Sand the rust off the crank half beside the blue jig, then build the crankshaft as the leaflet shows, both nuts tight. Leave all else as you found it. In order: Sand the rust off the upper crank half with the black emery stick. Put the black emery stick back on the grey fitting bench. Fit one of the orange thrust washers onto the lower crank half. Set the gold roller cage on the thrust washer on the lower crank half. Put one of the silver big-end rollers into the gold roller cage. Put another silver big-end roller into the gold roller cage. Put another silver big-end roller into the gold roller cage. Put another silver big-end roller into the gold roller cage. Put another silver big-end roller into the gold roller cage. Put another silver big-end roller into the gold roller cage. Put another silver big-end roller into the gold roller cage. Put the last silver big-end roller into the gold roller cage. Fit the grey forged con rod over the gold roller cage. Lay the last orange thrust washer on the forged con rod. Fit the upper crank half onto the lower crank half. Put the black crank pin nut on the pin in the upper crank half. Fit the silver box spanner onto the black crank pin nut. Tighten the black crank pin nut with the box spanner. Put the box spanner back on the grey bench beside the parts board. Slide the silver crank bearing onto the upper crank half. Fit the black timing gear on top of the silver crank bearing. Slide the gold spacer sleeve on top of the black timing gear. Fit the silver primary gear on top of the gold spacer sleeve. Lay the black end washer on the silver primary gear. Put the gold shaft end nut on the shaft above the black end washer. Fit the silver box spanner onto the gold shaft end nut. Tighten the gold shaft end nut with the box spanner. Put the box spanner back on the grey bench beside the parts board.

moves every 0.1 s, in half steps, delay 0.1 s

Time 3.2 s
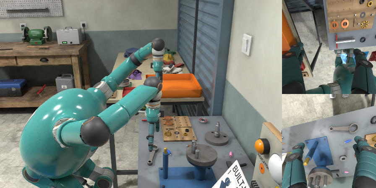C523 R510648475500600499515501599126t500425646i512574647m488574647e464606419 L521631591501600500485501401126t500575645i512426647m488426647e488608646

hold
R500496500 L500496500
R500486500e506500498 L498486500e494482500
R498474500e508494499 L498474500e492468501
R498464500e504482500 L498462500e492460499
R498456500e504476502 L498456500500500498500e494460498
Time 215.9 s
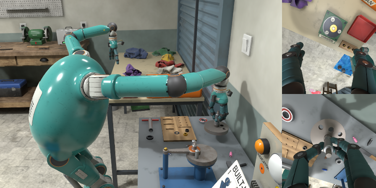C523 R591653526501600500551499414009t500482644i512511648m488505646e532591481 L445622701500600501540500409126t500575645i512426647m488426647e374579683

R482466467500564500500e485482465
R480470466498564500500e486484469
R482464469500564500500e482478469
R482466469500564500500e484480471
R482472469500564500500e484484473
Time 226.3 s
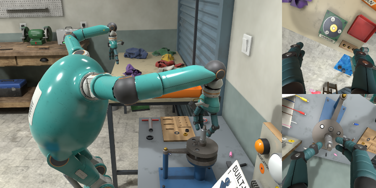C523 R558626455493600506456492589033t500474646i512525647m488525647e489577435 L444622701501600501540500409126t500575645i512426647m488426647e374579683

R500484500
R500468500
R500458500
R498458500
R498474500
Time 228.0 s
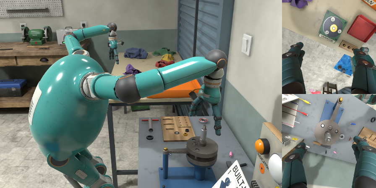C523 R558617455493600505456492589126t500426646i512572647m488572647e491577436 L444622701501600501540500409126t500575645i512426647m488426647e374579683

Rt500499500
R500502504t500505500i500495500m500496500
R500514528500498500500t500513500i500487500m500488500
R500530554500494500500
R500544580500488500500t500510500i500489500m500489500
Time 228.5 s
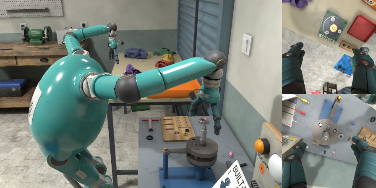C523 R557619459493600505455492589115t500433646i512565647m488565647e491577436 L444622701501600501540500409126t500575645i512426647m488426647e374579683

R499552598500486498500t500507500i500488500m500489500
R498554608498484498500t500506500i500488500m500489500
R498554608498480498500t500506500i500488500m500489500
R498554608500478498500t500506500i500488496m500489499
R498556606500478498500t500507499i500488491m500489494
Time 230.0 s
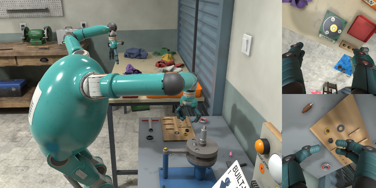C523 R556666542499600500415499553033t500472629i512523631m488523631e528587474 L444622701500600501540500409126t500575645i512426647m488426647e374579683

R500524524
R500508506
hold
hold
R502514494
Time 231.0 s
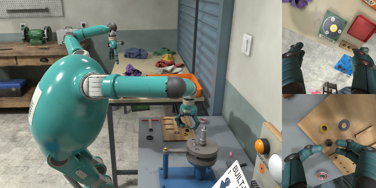C523 R558679545500600500414500551029t500476629i512523631m488523631e532593480 L444622701501600501540500409126t500575645i512426647m488426647e374579683

R500518500
R500512500
R500506500
hold
hold
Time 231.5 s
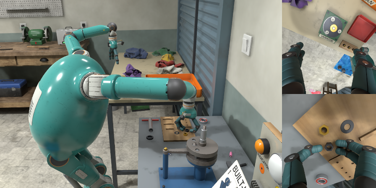C523 R558682545500600500414500551029t500476629i512523631m488523631e532595481 L444622701501600501540500409126t500575645i512426647m488426647e374579683

Rt500503500i500496500m500496500
Rt500504500i500495500m500495500
R500500500i500495500m500495500
Rt500503500i500495500m500495500
Rt500503500i500495500m500495500
Rt500503500i500495500m500495500
Rt500504500i500495500m500495500
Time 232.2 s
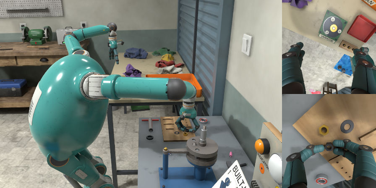C523 R558682545500600500414500551018t500481630i512516631m488516631e532595481 L444622701501600501540500409126t500575645i512426647m488426647e374579683

Rt500504500i500495500m500495500
Rt500500499i500499500m500499500
Rt500501498i500499498m500498498
Rt500503498i500498498
Rt500503498
Rt500504499i500497499m500497499
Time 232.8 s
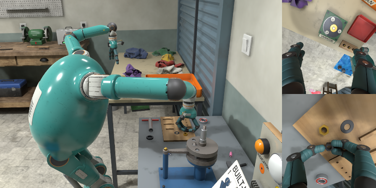C523 R558682545500600500414500551013t500482629i512513630m488513631e532595481 L444622701501600501540500409126t500575645i512426647m488426647e374579683

hold
hold
R500486500
R496468494
R483442465500506500500
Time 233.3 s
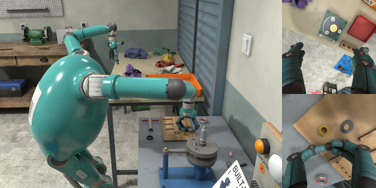C523 R558681545500600500414500551013t500483629i512513631m488513631e532595481 L444622701501600501540500409126t500575645i512426647m488426647e374579683

R469424435500512500500
R460416419502516500500
R456420413500518502500
R461422411500520502500
R465424409500522502500
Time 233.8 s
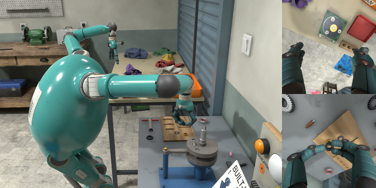C523 R549662528500600501420500560013t500483629i512513631m488513631e521584461 L444622701501600501540500408126t500575645i512426647m488426647e374579683

R469424407500524502500
R475424404498526502500
R483426400498526502500
R487430399500526502500
R496432395500526502500
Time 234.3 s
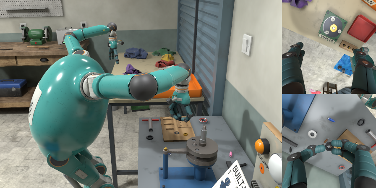C523 R542641502500600500436500577013t500483629i512513631m488513631e499577441 L444622701501600501540500409126t500575645i512426647m488426647e374579683

R504436394500524502500e436504465
R514444391500522500500e446510472
R522454387498522500500
R531474386498520502500
R536496392498516500500
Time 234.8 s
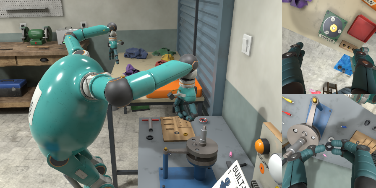C523 R543625473500600501455498589013t500483629i512513631m488513631e482578432 L444622701501600501540500409126t500575645i512426647m488426647e374579683

R528522420498512500500
R518538453498508500500
R508528479
R502510494
hold
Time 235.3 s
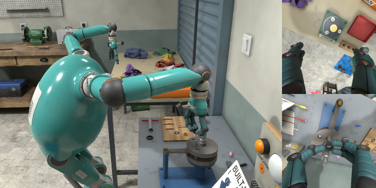C523 R549629455499600501464499593013t500483629i512513631m488513631e479577431 L444622701501600501540500409126t500575645i512426647m488426647e374579683

R500500502
R500502502
R500508502
R500516502502500500500
R500524502e498506498
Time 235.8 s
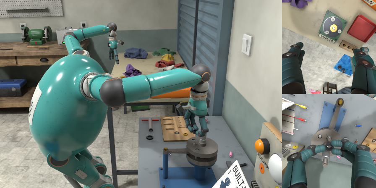C523 R549630455499600501464499593013t500483629i512513631m488513631e479577431 L444622701501600501540500409126t500575645i512426647m488426647e374579683

R500528502502500498500e496510496
R500528502
R500524500
R500520500
R500514500m500496498
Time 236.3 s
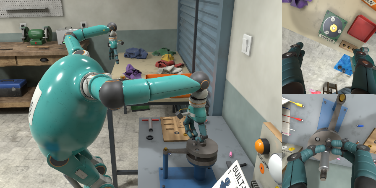C523 R549637455500600502464498593013t500483629i512513631m488513631e479579430 L444622701501600501540500409126t500575645i512426647m488426647e374579683

hold
R500502500
hold
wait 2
R500502500
R500506500
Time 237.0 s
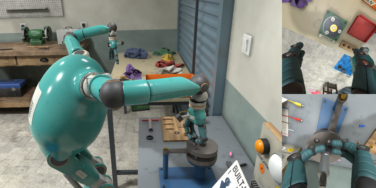C523 R549639455500600502464498593013t500483629i512513631m488513631e479579430 L444622701501600501540500409126t500575645i512426647m488426647e374579683

R500508498
R500510498500498500500
R500510500
R500510500
R500508500
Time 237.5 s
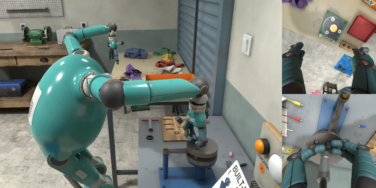C523 R549642455500600502463498593013t500483629i512513631m488513631e479579430 L444622701501600501540500409126t500575645i512426647m488426647e374579683

R500508500
R500506500500500502500
R500498500
R500498500500500500500
hold
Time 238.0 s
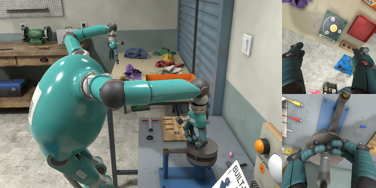C523 R549642455499600502463497593013t500483629i512513631m488513631e479578430 L445622701501600501540500409126t500575645i512426647m488426647e374579683

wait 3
Rt500501500i500498499m500498499
Rt500499500i500499500m500499500
Rt500498500i500502500m500502500
Rt500497500i500503500m500503500
Rt500496500i500505500m500505500
Rt500496500i500506500m500506500
Rt500499500
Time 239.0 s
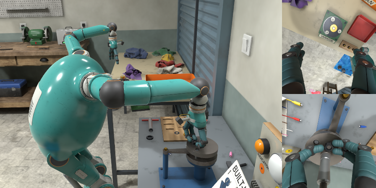C523 R549642455500600502463498593020t500479630i512516631m488516631e479578430 L444622701501600501540500409126t500575645i512426647m488426647e374579683

hold
hold
Rt500501500
R500484500
R500456500
R500452500
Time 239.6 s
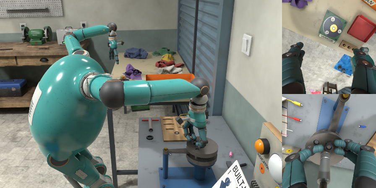C523 R549641455499600502463498593024t500479630i512520631m488520631e479578430 L444622701501600501540500409126t500575645i512426647m488426647e374579683

R500476502
hold
R500500500
hold
Rt500498502i500502502m500502502
Rt500488510i500513510m500513510
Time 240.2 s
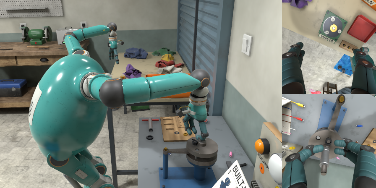C523 R549634455500600502463498593024t500479630i512520631m488520631e479578430 L444622701501600501540500409126t500575645i512426647m488426647e374579683

Rt500470517i500533517m500533517
Rt500456514i500542514m500542514
Rt500459506i500537506m500537506
Ri500522500m500522500
Rt500487498i500514498m500514498
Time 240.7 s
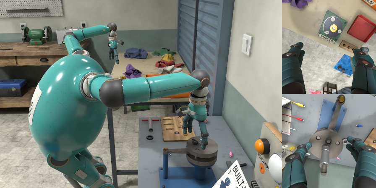C523 R549634455500600502463498593105t500438648i512560648m488560648e479578430 L444622701501600501540500409126t500575645i512426647m488426647e374579683

hold
hold
R503470510500486500500t500506500i500495500m500495500
R508442525500470500500t500510501i500493501m500493501
R520432554500450500500t500509503i500493502m500493502
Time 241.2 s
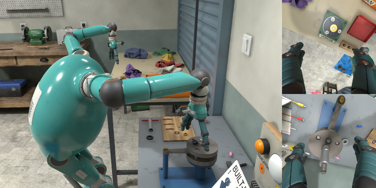C523 R549632456499600502459498591126t500426646i512573647m488573647e479578431 L444622701501600501540500409126t500575645i512426647m488426647e374579683

R528438582500434500500t500501499i500499499m500499499
R531460599500426500500t500501499i500498499m500498499
R526484602498424500500t500500498
R521500598498424500500t500502499i500497499m500497499
R513510593500424500500t500503501i500497501m500497501
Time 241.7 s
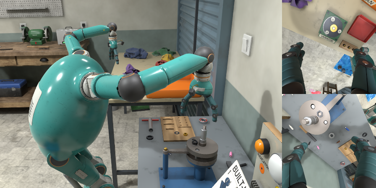C523 R556619477498600501415498552114t500434646i512565647m488566647e495576438 L444622701500600501540500409126t500575645i512426647m488426647e374579683

R505520589502424500500t500518502i500486502m500486502
R502524584502424498500t500503501i500496501m500496501e538494533
R496526580500424498500t500512501i500489501m500489501
R490526577500424498500t500492498i500506498m500506498
R486532575500424500500
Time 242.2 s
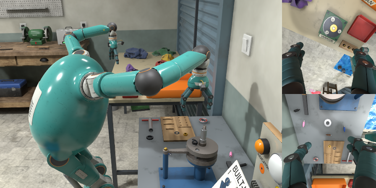C523 R558624501498600500402498483096t500443647i512557648m488557648e507575448 L444622701501600501540500409126t500575645i512426647m488426647e374578683

R483530571502424500500
R479532569502424500500
R475534566502422500500
R471534566502422500500e526504532
R469534564500424498500e524502532
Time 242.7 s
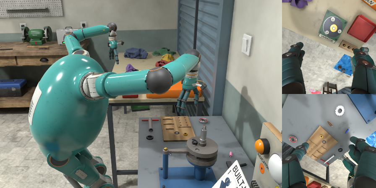C523 R553633520498600499438498421108t500437646i512562646m488562646e516577456 L444622701501600501540500408126t500575645i512426647m488426647e374578683

R465534562500424498500e525504536
R461536561502424500500
R459538559502424500500
R456538559502424500500
R452536559502424500500
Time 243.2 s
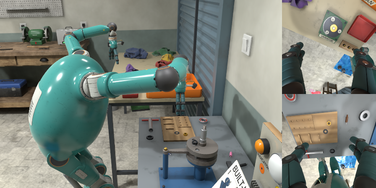C523 R543643537500600499506499400108t500437645i512562646m488562646e523579466 L444622701501600501540500409126t500575645i512426647m488426647e374579683

R450538558500424500500
R446540558500424500500e526516552
R439542560502424500500e524516558
R433542563502424500500
R429542567502424500500
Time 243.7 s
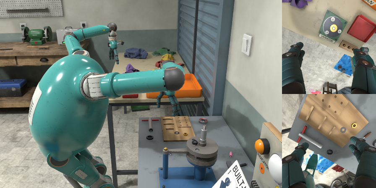C523 R529653553500600499571499429108t500437645i512562646m488562646e530584480 L444622701500600501540500408126t500575645i512426647m488426647e374579683

R425544571500426502500
R422542574500432502500
R437532566502448500500e508520587
R458520551502466500500
R480508529502484500500
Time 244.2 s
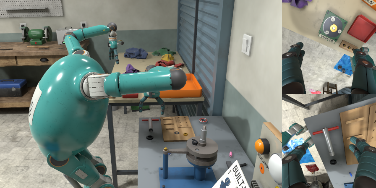C523 R509664572500600499599500486108t500437645i512562646m488562646e535592504 L444622701500600501540500409126t500575645i512426647m488426647e374578683

hold
hold
R500500498
R500504498
R502518498
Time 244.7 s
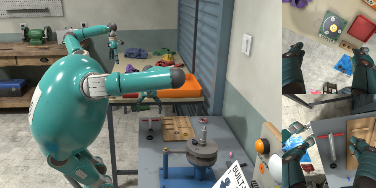C523 R507665576500600500600500493108t500437645i512562646m488562646e535593508 L444622701501600501540500408126t500575645i512426647m488426647e374578683

R504534498500502500500
R506546498
R504550498500502500500
R502540500
R498526500
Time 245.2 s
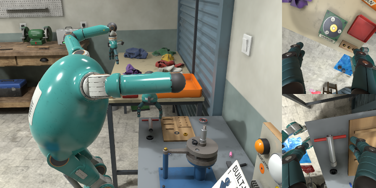C523 R508674575500600500600500492108t500437645i512562646m488562646e536599508 L444622701501600501540500409126t500575645i512426647m488426647e374578683

R496514500
R496508500
R494504500
R490500499
R490500499
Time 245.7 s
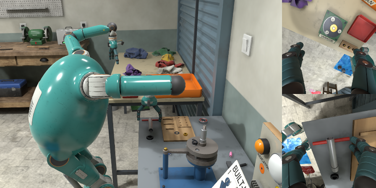C523 R507679575500600500600500491109t500437645i512563646m488562646e535601509 L444622701501600501540500409126t500575645i512426647m488426647e374578683

R490500501i500499501
R492500501
R494500500
R500500500i500498501
R504500500
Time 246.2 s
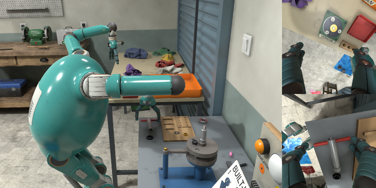C523 R505679575500600500600500491109t500436645i512564647m488562646e535602510 L444622701501600501540500409126t500575645i512426647m488426647e374578683

hold
hold
hold
R504500498500494500500i500500499
R508502499500488500500
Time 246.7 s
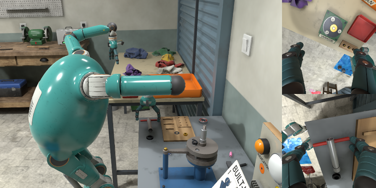C523 R505679575500600500600500492109t500436645i512562647m488562646e535602509 L444622701501600501540500409126t500575645i512426647m488426647e374578683

R508508499500490500500
R504510500i500501500
R502508500
hold
hold
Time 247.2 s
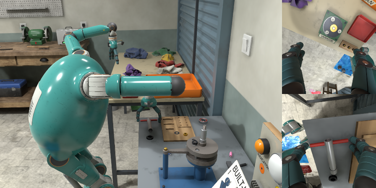C523 R506680575500600500600500498108t500436645i512562647m488562646e535602509 L444622701501600501540500409126t500575645i512426647m488426647e374578683

hold
R500500500
hold
Ri500502500
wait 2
R500500500t500509500i500493499m500490500
Rt500512500i500489499m500487500
Rt500511500i500489500m500487500
Rt500497500i500499500m500488500
Rt500501501i500494501m500498501
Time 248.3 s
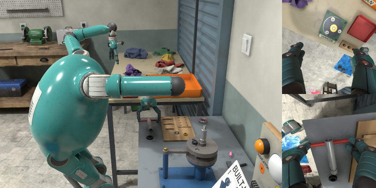C523 R506680575500600500600500497092t500444645i512557646m488550646e535602509 L444622701501600501540500409126t500575645i512426647m488426647e374578683

Rt500508501i500489501m500496501
Rt500515501i500486501m500494501
hold
Rt500518500i500481500m500490499
Rt500518500i500479500m500492499
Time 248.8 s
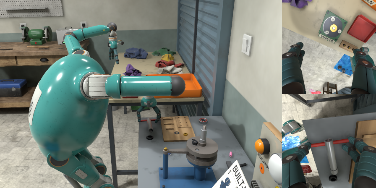C523 R506680575500600500600500497087t500445646i512556646m488542647e535602509 L444622701501600501540500409126t500575645i512426647m488426647e374578683

Ri500478500m500493499
hold
hold
R500498500
R500494498
R500484498
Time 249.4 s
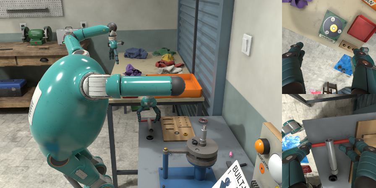C523 R506680575500600500600500497082t500446646i512556646m488534646e535602509 L444622701501600501540500409126t500575645i512426647m488426647e374578683

R500476496498500500500
R500464494496500500500e500472500
R501454488494500500500e500464496
R501446480490500499500e498460496
R502442474484500499500e498458498
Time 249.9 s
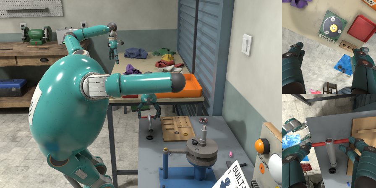C523 R507672573500600498600500497082t500446646i512556646m488534646e536597508 L444622701501600501540500408126t500575645i512426647m488426647e374579683

R503440466480500499500e496458500
R503444458478500498500e496462494
R503452454478500498500e497464490
R504460452482500499500e495470486
R504462452
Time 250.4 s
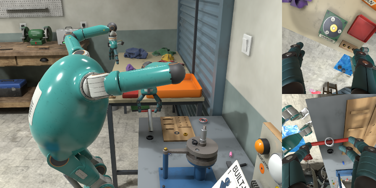C523 R507658563501598481600498498082t500446646i512556646m488534646e535586507 L444622701500600501540500408126t500575645i512426647m488426647e374579683

R503462454502500500500
R506462452518500503500
R510458453528502504500
R514456445528502502500
R519454435524502502500
